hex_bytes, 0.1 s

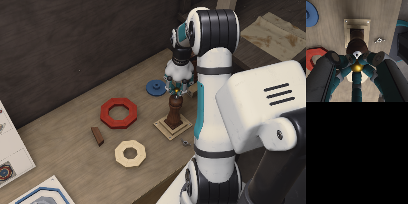R 124 1075 951, 0 100 0, -23 0 -97, 19, tips 0 -17 147, 16 -5 146, 10 14 147, -11 14 147, -17 -6 147. Base. Camera 1311, 2 77 64, 100 -3 0

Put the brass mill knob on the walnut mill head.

7FE8008457FE80277CF89800800800800800800800800800800800800800800800800800800
